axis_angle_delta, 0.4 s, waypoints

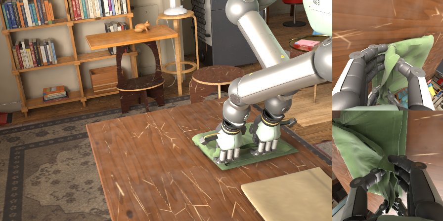R 361 3 825, 0 -48 -88, -2 88 -48, 6, tips 0 -11 144, 23 10 146, 0 13 147, -23 9 146. L 490 2 826, 1 -48 -88, 1 -88 48, 5, tips 0 11 144, 23 -9 146, 0 -12 147, -23 -9 146. Base. Camera 933 1065 1509, -23 -88 -41, -96 28 -8

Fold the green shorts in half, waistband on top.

right position: 0.0 0.4 0.0; rotation: 0.99 -0.09 0.04 1.9; gripper: 1.8; thumb: 0.0 -0.8 0.1; index: 0.0 0.6 0.1; middle: 0.0 0.3 -0.1; ring: 0.0 0.6 0.1
left position: 0.0 0.4 0.0; rotation: 0.98 0.10 0.17 1.8; gripper: 1.6; thumb: 0.0 0.6 0.1; index: 0.0 -0.6 0.1; middle: 0.0 -0.5 0.0; ring: 0.0 -0.5 0.1
base: 0.0 0.0 0.0
